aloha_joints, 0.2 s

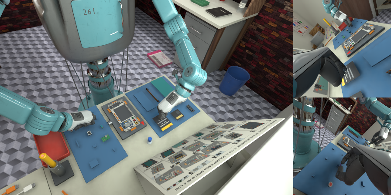R joints 37 52 -60 91 95 -58 -67, 367 -225 13, -14 1 -99, 5 100 0, 2, tips 18 33 107, 18 57 108, 6 43 69. L joints 50 15 -46 62 71 -68 -62, 523 65 51, 0 -1 -100, -9 100 -1, 0, tips 21 -44 80, 17 -47 124, 6 -44 74. Torso joints 320. Base. Camera 761 -257 641, -47 42 -77, 58 81 9
[0.869, 0.254, -0.808, 1.089, 1.230, -1.187, -1.074, 0.00, 0.021, -0.044, 0.080, 0.017, -0.047, 0.124, 0.006, -0.044, 0.074, 0.653, 0.905, -1.051, 1.589, 1.656, -1.016, -1.161, 0.02, 0.018, 0.033, 0.107, 0.018, 0.057, 0.108, 0.006, 0.043, 0.069, 0.320, 0.000, 0.000, 0.000]

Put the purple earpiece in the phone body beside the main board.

[0.869, 0.254, -0.808, 1.089, 1.230, -1.187, -1.074, 0.00, 0.021, -0.044, 0.080, 0.017, -0.047, 0.125, 0.006, -0.044, 0.074, 0.660, 0.919, -1.046, 1.616, 1.658, -1.025, -1.141, 0.00, 0.018, 0.035, 0.106, 0.019, 0.055, 0.107, 0.006, 0.043, 0.069, 0.320, 0.000, 0.000, 0.000]
